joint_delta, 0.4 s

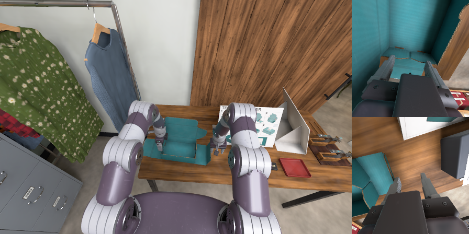R joints 2 65 4 94 -26 18 28, 477 -237 75, 0 -14 -99, -9 -99 14, 55. L joints -7 61 15 79 0 25 -88, 504 136 81, 0 0 -100, -100 8 0, 81. Torso joints 830. Base. Camera 18 4 905, 67 5 -74, 7 -100 0

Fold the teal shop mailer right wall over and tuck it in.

R471499486510670488368501 L500507505498500487504499
